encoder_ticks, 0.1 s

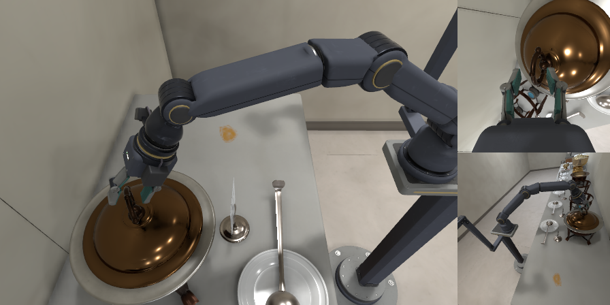R joints -15 49 3 47 -3 51 82, 767 193 325, 52 15 -84, -75 -39 -54, 49. Camera 550 467 773, 7 -64 -76, -100 -5 -5
1874,2607,2078,2582,2017,2628,2982,49

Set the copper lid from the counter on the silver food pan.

1875,2516,2077,2675,2020,2627,2982,70
